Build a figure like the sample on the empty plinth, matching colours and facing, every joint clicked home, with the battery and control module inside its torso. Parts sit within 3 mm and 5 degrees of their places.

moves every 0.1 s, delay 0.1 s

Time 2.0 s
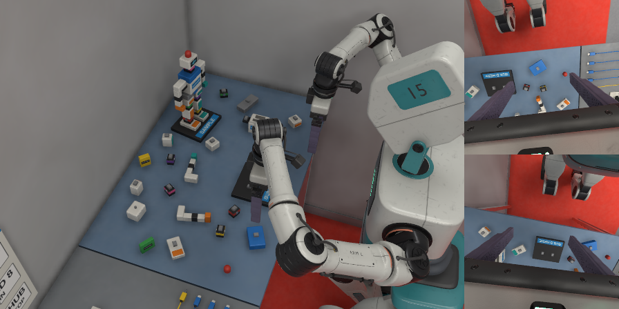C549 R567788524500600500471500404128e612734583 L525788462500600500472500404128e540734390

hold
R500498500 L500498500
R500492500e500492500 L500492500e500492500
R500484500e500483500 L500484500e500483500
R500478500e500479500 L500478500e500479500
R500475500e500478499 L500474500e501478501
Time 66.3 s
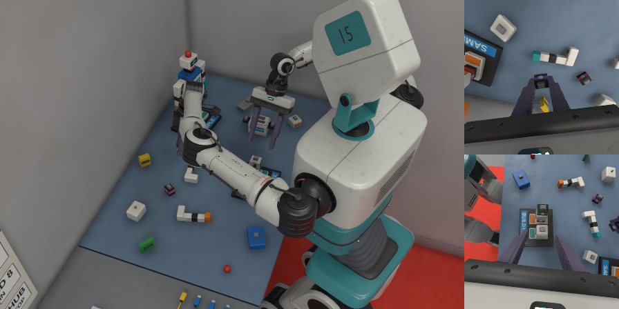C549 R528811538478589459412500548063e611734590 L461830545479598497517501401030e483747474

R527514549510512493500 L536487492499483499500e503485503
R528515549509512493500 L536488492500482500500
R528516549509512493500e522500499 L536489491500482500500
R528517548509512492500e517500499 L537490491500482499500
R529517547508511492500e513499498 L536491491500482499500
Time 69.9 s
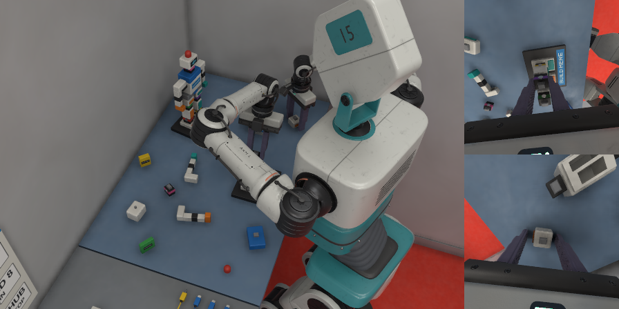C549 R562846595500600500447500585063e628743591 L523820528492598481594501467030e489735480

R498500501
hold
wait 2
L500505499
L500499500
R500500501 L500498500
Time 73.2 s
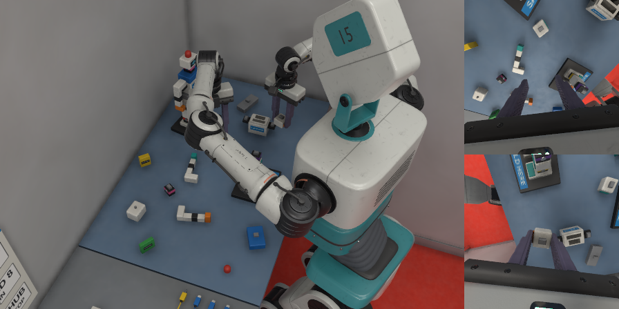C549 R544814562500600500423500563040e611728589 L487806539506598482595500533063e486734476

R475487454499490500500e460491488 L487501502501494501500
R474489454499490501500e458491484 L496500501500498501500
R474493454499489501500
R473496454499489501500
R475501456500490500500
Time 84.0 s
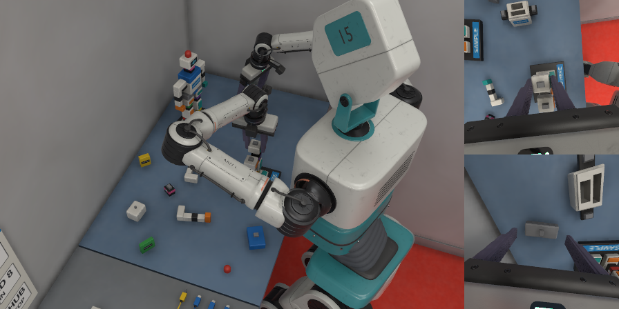C549 R519834618485598513436500424112e599747588 L523810530506598520595500468040e474726458

hold
hold
R498509500 L500504499
R497518501 L500508499499500501500
R496521502 L500510499
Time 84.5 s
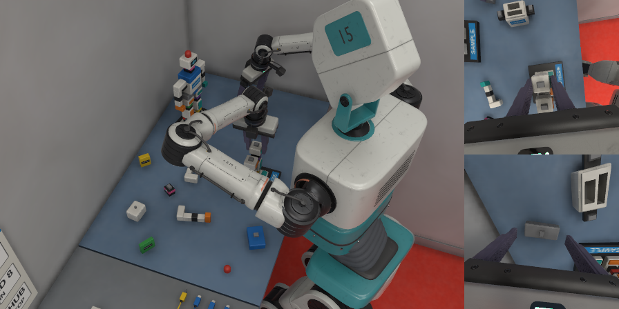C549 R519837619484598513436500423112e599748588 L523811530507598520595500468040e474727458

R497520503 L500511500
R497516502 L500512500
R498511502 L500514500
R499507501 L500514500
hold
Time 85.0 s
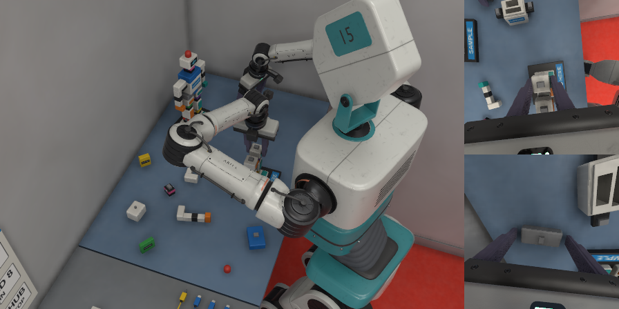C549 R518845620484598513436500423112e595753587 L523813530506598520595501467040e474729459

hold
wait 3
R499501501
R498502502
hold
hold
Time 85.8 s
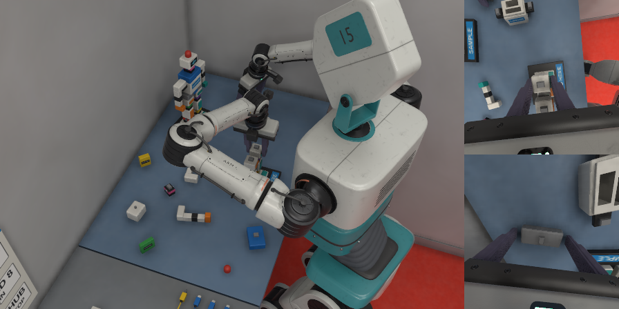C549 R517845620484598513436500423112e594754586 L523813530506598520595501467040e474729459

hold
L500506500
L500499500500500500500
L500498500
hold
hold
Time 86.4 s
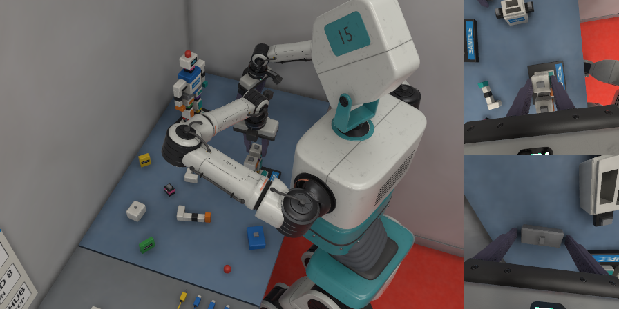C549 R517846620484598513436500423112e594754586 L523813530506598520595500467040e474729459

hold
R500500500500500500460 L500498500500500500515
R500500500500500500460
R500500500500500500460
R500500499500500500460
R500500499500500500490
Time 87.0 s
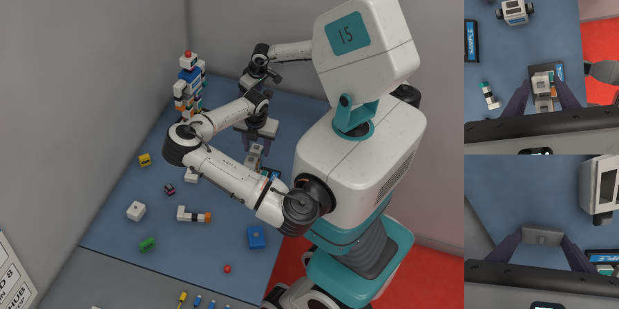C549 R517845620484598513436500423090e594754586 L523813530506598520595501467055e474729459

R500501500500500500490
R500499501500500500490 L500499499
R501490500500503500500 L499488497
R501479499500507500500e503483502 L497477495
R502475496500512499500e501482502 L495474491499501500500
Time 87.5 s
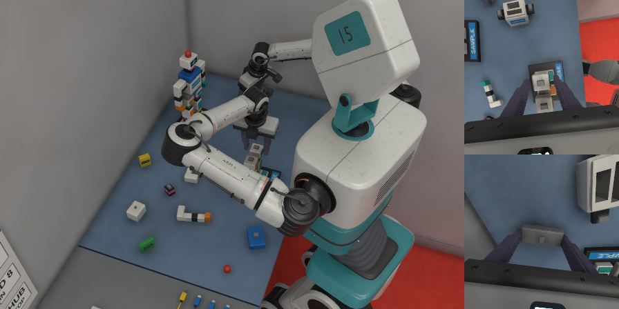C549 R517842620484598514433500425089e595753587 L523809529506598520595501468055e474727458

R502477492500516499500e502484501 L491477487499503500500e496488483
R503479488500518499500 L480485478498505501500
R502478486500518500500 L470492471497507501500
R503481483500519500500 L464501466497508501500
R503481483500519500500 L461506465497508501500
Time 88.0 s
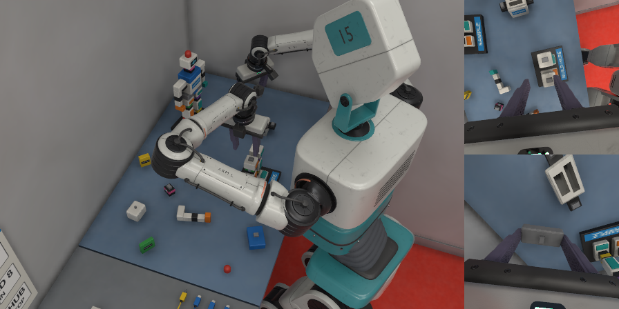C549 R519830614490598518413500450089e596744588 L512800518507598517591501459055e470723445

R503482481499518500500 L461509465497508501500
R503484480499518500500 L461510466497507501500e493509459
R503485479500519500500 L460511467497507502500e496507461
R503485479500519499500 L459512467497508502500e498510463
R503485479499518499500 L460513467497508502500e500511466
